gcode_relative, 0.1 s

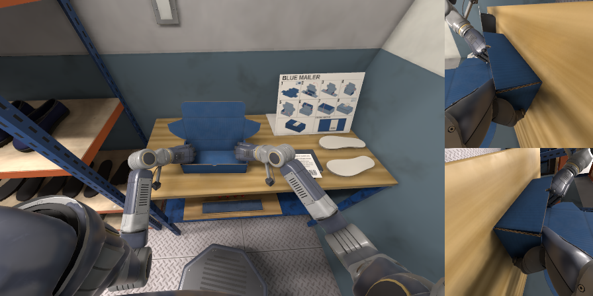R 556 -11 24, 69 3 -72, -12 99 -8, 6, tips 14 36 124, 21 57 124, 4 57 125, -13 57 122, -28 56 110. L 501 251 27, 69 23 -68, -23 97 10, 6, tips 14 -36 124, 21 -57 123, 4 -56 125, -13 -55 121, -28 -57 109. Base. Camera 108 13 589, 63 11 -77, 17 -99 0

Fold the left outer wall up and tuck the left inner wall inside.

T1 G91 G1 X-1.1 Y-1.0 Z0.2 A0.0 B0.1 C-0.8 S0.0
T2 G91 G1 X2.2 Y0.0 Z0.1 A0.1 B-0.1 C-0.8 S0.0
